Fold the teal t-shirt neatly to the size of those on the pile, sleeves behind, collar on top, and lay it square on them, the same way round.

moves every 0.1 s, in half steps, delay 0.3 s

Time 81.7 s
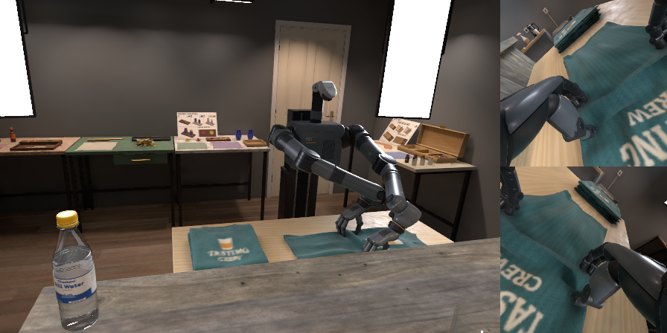C516 R622675597500600500402500478052t517512623i527580625m506580624r485579621e568593605 L633676545500600500598500521052t517488623i527420625m506420624r485421621e665602631

Rt501523495i499487498m500494498r500498500 Lt501479496i499511498m500506499r500502500
Ri499489498m500493499r500496500 Li499510498m500506499r500504500
Rt500506499m500495500r501494500 Lt500495500i500505500r500505500
Rt500497502i500498500r501494500 Lt500502501m500503500r501506500
Rt500495503i500500501m500498501r500495500 Lt500504502i500500501r500505500
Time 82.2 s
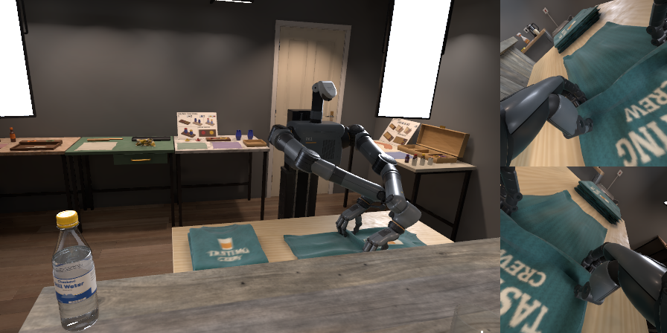C516 R622676596500600500402500478022t518533620i526570623m506575623r485574621e568593605 L633676545500600500598500521023t518468621i526430623m506426624r485426621e665603631

R502502501t500495502r500496500 Lt500504502m500502501r500504500
Rm500498501r500497500 Lt500503501
Rr500497500 Lt500500501i500501500m500502500r500502500
Ri500499500m500498500 Lt500499500i500502500m500503500r500502500
Rt500503500i500497500m500497500r500498500 Lt500495499i500504500m500504500r500502500
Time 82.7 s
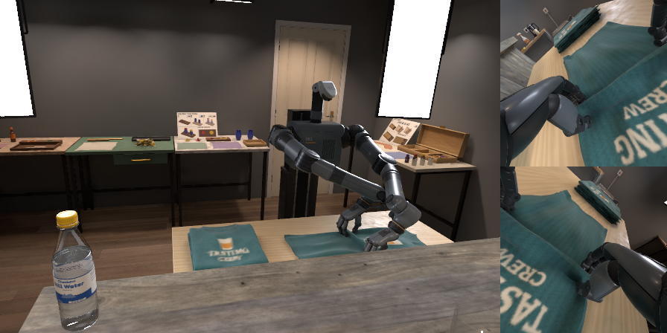C516 R622675596500600500402500478020t518532622i525567624m506571624r486567621e568593605 L633676545500600500598500521021t517469622i525432624m506429624r486434621e665602631

Rt500506498i500495499m500496499 Lt500493498i500506499m500504499r500502500
Rt501513496i499492498m500494499 Lt501487496i499509498m500505499r500502500
Rt501517494i499490497m500493498r500498500 Lt501487496i499509498m500505499r500502500
Rt502519492i499488496m500493498 Lt502485495i499510498m500505499r500502500
Rt502517493i499488496m500494498r500498500 Lt502486495i499510497m500505499r500502500
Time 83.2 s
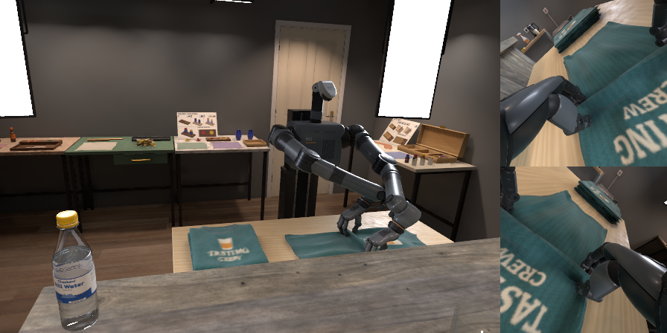C516 R622676596500600500402500478010t518538620i525563623m506566623r486564621e568593605 L633676545500600500598500521010t517462621i525437623m506435623r486437621e665603631

Rt503518492i499487496m500494499r500498500 Lt502483493i499512496m500506498r500503500
Rt503519491i499486495m500494498r500498500 Lt503481492i499513495m500507498
Rt503521491i499485495m500493498r500497500 Lt503479490i499514495m500508498r500502500
Rt503521490i499484494m500492497r500496500 Lt503477489i499515494r500502500
Ri499483494 Lt503476488i499516494m500509497
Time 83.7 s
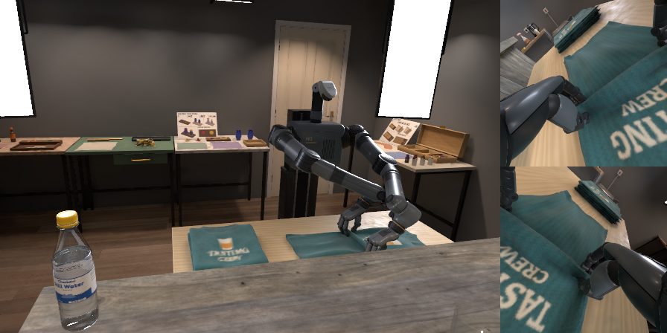C516 R622676597500600500402500478003t518542620i525561623m506562623r486562621e568593605 L633676545500600500598500521005t517460621i525439623m506438623r486440621e665602631

R498502499t503522489m500491497 Lr500502500
Lt504476488i499517494
Ri499482493r500497499 Lt504475488m500509497
Rt503523489m500491497 Lr500501500
Li499517493m500510496r500502500
Lt504474487i499518493m500510496
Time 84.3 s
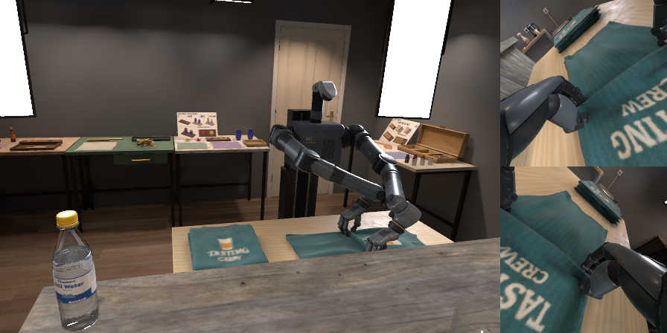C516 R622675597500600500402500478002t518542621i525561624m506561624r486559622e568593605 L633675545500600500598500521004t517459621i525440624m506439624r487444621e665602631

Rt503524488i498481493r500497499
hold
Rm500491496 L500504500e501488496
Le500478494
Le496476492
Rm500491496 L500506500e492478491
Le490480492
R500500500 L500502500e492482493
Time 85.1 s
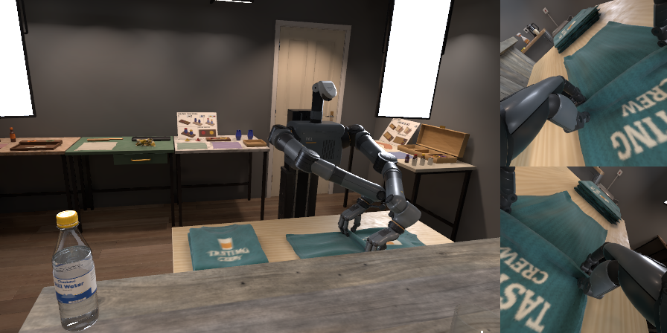C516 R622675596500600500402500478002t517542621i525560624m506561624r486558622e568593605 L633675545500600500598500521004t517460621i525440624m506439624r487444621e665599630

R500494500r500497499 L500494500e499484496
R500484500 L500486500
R502474501e499474496 L500476500
R502468501e506460496 L500468500
R500462500e506454496 L500460500
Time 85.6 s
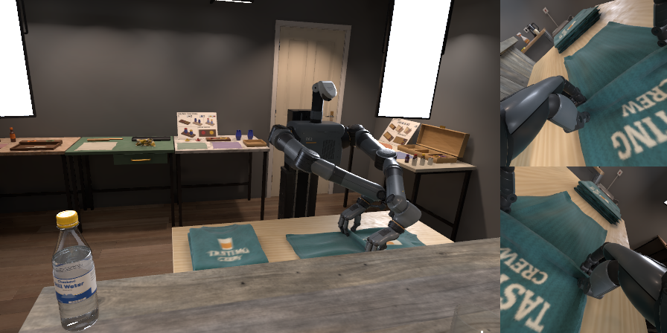C516 R622674596500600500402500478002t518542621i525561624m506561624r486558621e567592605 L633674545500600500598500521003t517459621i525440624m506439624r487444621e665594629

R500458500e499458496 L499456502
R500458500e497460497 L497456501
R500458500i498481492e501460498 L500458500
R500458500 L500456500
R500458500e500464500 L499458502
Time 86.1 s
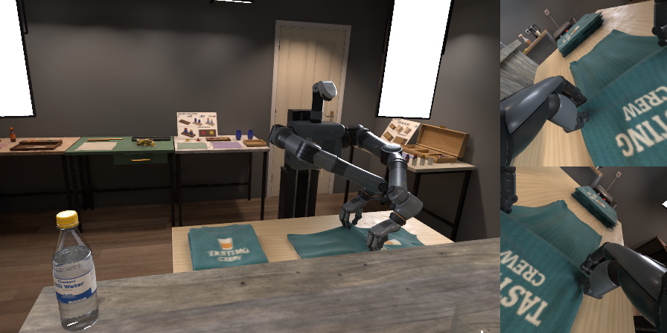C516 R622664597500600500402500478002t518542621i525561624m506561624r486558621e568581604 L633664545500600500598500522003t517459621i525440624m506439624r487444621e671587629

R500456500e499456502 L500456500
R500456500t504525487e502452505 L500456500
R499458502e501462504 L500456500
R500454500e500456506 L500454500
R499458502e497456508 L499458502
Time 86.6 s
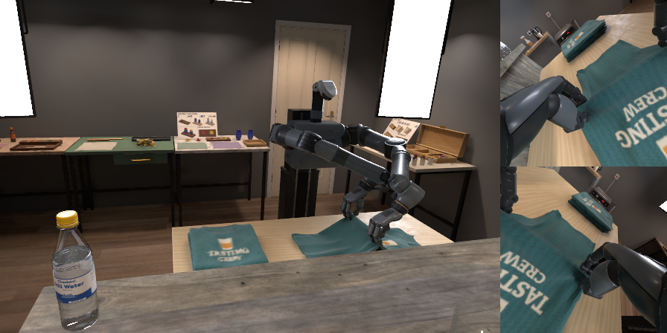C516 R622652596500600500402500478002t518542621i525561624m506560624r486558621e568570604 L633653545500600500598500522003t517459621i525440624m506439624r487444621e675581630

R500456500e497462508 L499456502
R500456500e499464508 L499456502
R500456500e501460511 L500454500
R499456502e497464509 L500454500
R499456502e493468508 L500454500
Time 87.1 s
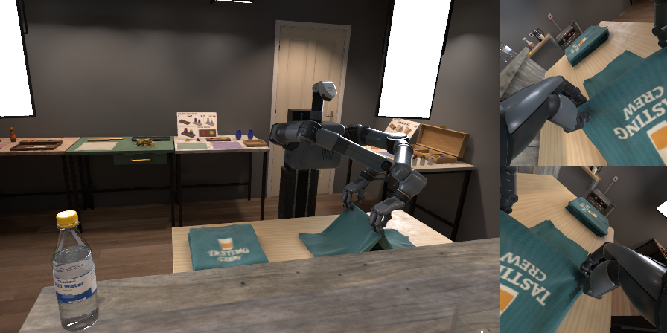C516 R622639596500600500402500478002t518542621i525561624m506560624r486558621e567559606 L633639545500600500598500522003t517459621i525440624m506439624r487444621e677574631

R500454500e496464511 L500456500
R500454500e499458516 L497456501
R499456502e497462516 L497454501
R499454502e497464516 L499454502
R498454499e496462518 L500454500
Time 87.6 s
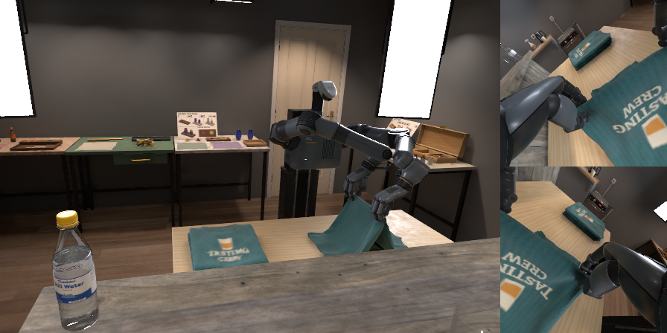C516 R622627596500600500402500478002t518542621i525561624m506560624r487557621e567549609 L633627545500600500598500522003t517459621i525440624m506439624r487444621e678568632

R498454499e496466518 L500456500
R499456502e497466520 L499454502
R499454502e497464522 L499454502
R499454502e496470518 L499452502
R499454502e493476515 L497452501
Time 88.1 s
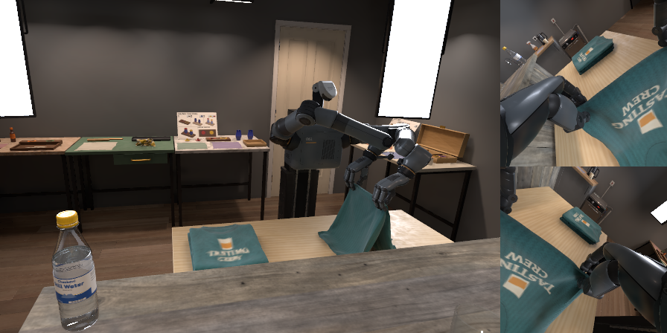C516 R622616596500600500402500479002t518542621i525561624m506560624r487557621e566539614 L633616545500600500598500522003t517459621i525440624m506439624r487444621e678563633

R497454501e495472520 L497454501
R497454501e498468525 L497456501
R499452502e497470522 L499454502
R499452502e498472525 L499452502
R497452501e499470527 L497452501
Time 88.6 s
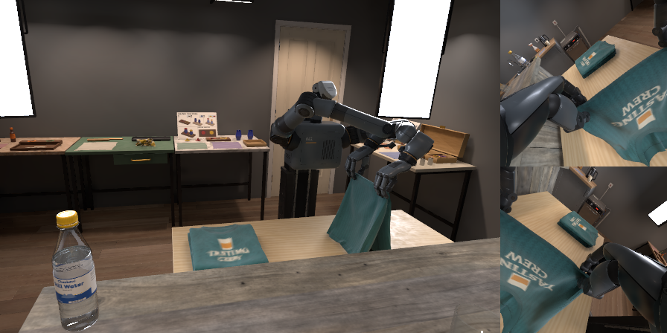C516 R621604597500600500402500479002t518542621i525561624m506560624r487557621e565531619 L633604546500600500598500522003t517459621i525440624m506439624r487444621e676558634

R497454501e497476520 L497454501
R498458499e497482516 L500458500
R499464502e500482519 L500464500
R499470502e501482522 L498470499
R499478502e502486518 L499478502
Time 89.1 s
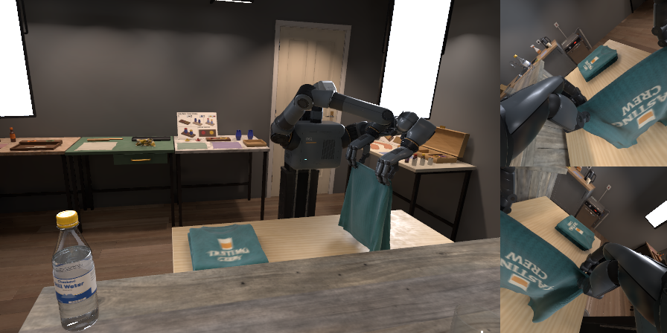C516 R621591597500600500402500479002t518542621i525561624m506560624r487557621e564524625 L633591546500600500598500522003t517459621i525440624m506439624r487444621e673553634

L499488502
R500496500
hold
hold
hold
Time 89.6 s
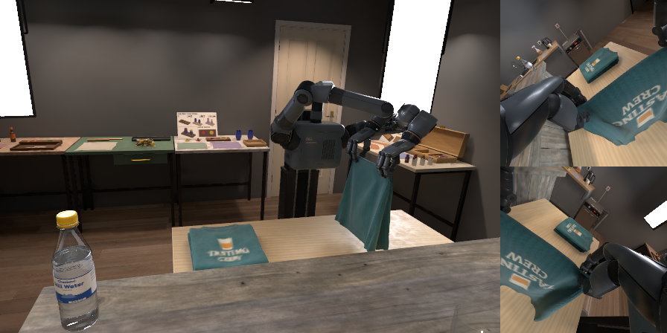C516 R621587597500600500402500479002t518542621i525561624m506560624r487557621e564521628 L632586546500600500598500522003t517459621i525440624m506439624r487444621e671552633

hold
hold
hold
hold
hold
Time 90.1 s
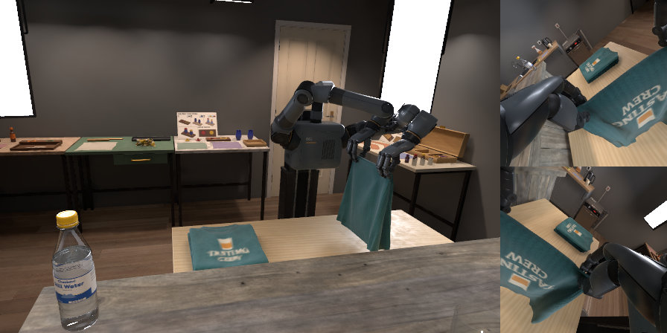C516 R621587597500600500402500479002t518542621i525561624m506560624r487557621e564521628 L632587546500600500598500522003t517459621i525440624m506439624r487444621e671552633

hold
hold
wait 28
R496498501500496500500 L502498501500498500500
R492494499500492500500 L504494501500494500500
R488490498500488500500 L505490504500488500500
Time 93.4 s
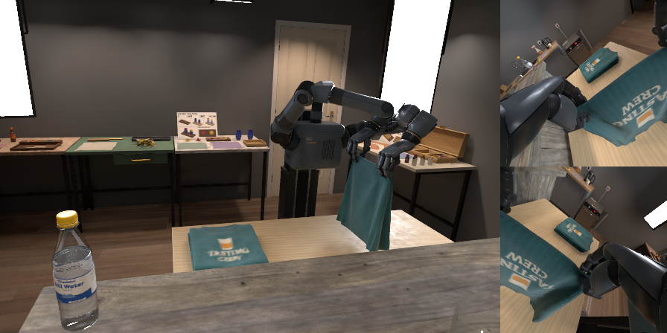C516 R621587597500600500402500479002t518542621i525561624m506560624r487557621e564521628 L632587546500600500598500522003t517459621i525440624m506439624r487444621e671552633

R484490499500486500500 L507488504500486500500
R480488497500484500500 L510488508500484500500
R478486497500482500500 L509488510500482500500
R478486497500480500500 L509488510500482500500
R478486497500480500500 L509486510500482500500e523478525
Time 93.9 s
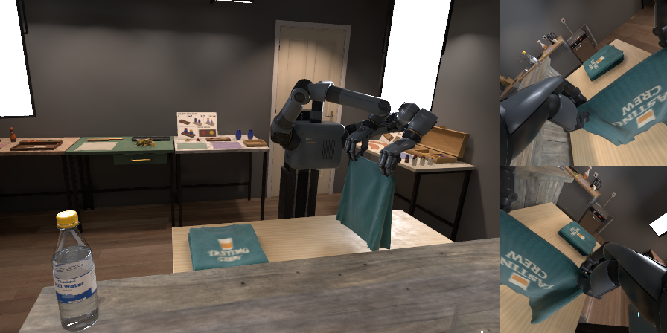C516 R617584596500600500406500466002t518542621i525561624m506560624r487557621e559519629 L635584547500600500594500534003t517459621i525440624m506439624r487444621e676550636

R476486496500482500500 L509486511500480500500e523476527
R476486496500480500500 L508486513500480500500
R476486496497478501500 L507486515500478500500
R476486496497478501500 L507486517500478500500
R473486497500478500500 L508486520500478500500
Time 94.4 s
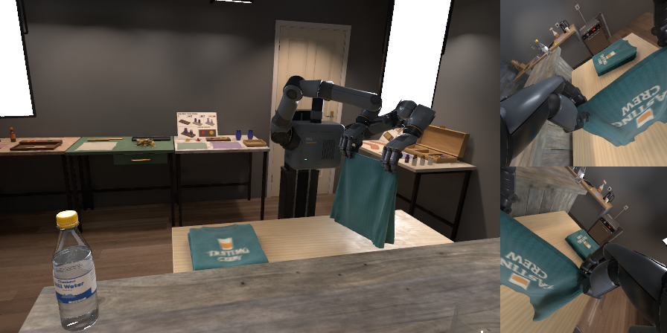C516 R611581595500600500414500449002t518542621i525561624m506560624r487557621e550516630 L637581550500600500586500551003t517459621i525440624m506439624r487444621e683545643

R473486497500478500500 L509486522500478500500
R474486495500478500500 L507486523500478500500
R476488496500478500500 L507488523500478500500e516474535
R478488497500478500500 L506490525501478498500
R478490497502478501500e461498510 L504490527503478499500m500510496
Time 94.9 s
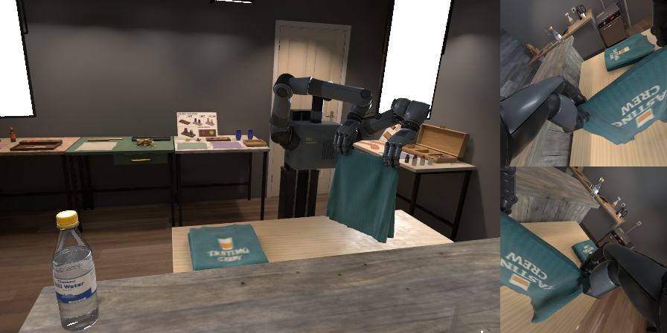C516 R604577594500600500427500432002t519542621i525561624m506560624r487557621e538514632 L639577555500600500574500568003t516459621i525441624m506439624r487444621e689539652

R478492497502478501500 L503492528503476499500
R479492495503476499500 L505492529503476499500i499518493r500501500
R480492495501476498500 L506494532503478499500
R482494496501476498500 L505494534503478499500t505473487
R484494499503476499500 L505494535503476499500
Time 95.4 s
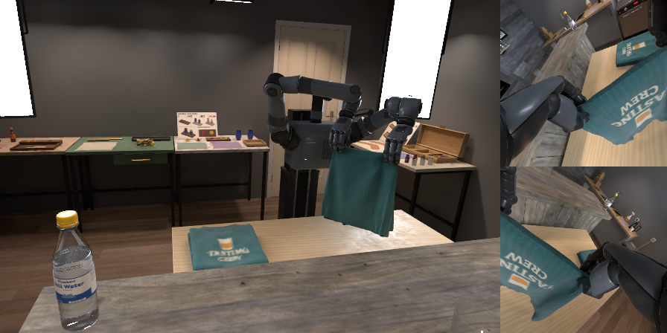C516 R598575592501600502443502418002t519542621i525561624m506560624r487557621e527515633 L641575562501600502557498582003t516459621i525441624m506439624r487444622e692533661

R483494501503476499500 L506494538503476497500r500501499e504478537
R483494501503476499500 L505494540503476497500m500511496e502480539
R484496503503476499500 L503494541503476499500i499518492r500502499e504484537
R486496504504476499500 L500496544504476499500t506472486
R487496502504476499500 L501496547505476498500
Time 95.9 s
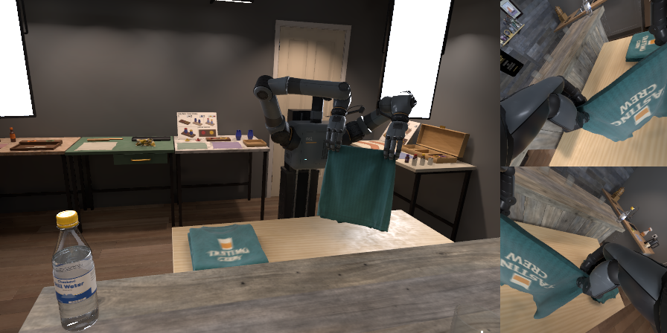C516 R594574592502600504463504407002t519542621i525561624m506560624r487557621e516518635 L642574573501600504537496593003t515459621i525441624m506439624r487445621e694528671

R487496502503476499500 L500496549505476498500r500501500
R489496502503476499500 L498496548504474499500
R490496503504476499500 L497498546504476499500
R493498502504476499500 L498498544504478499500
R495500502503478499500 L498500542504480499500e499492527
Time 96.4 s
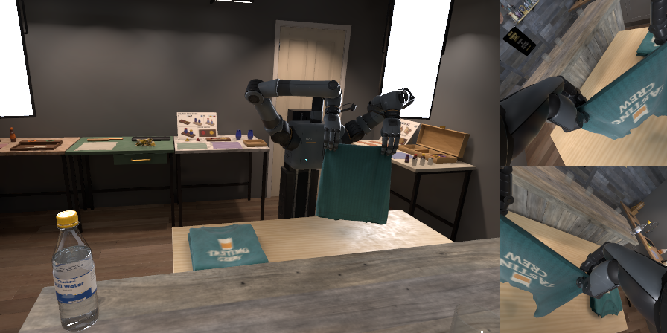C516 R590573593501600507483507402002t519542621i525561624m506560624r487557621e507523636 L642573584501600507517493598002t515459622i525441624m506439625r487445621e697526681

R495500502502480501500e485508507 L497500539504480499500
R494500504504482501500 L497498541504482499500
R496498505504482499500 L495498540503482499500
R498498506503482499500 L495500539503482499500
R499500504502482501500 L494500536504482499500
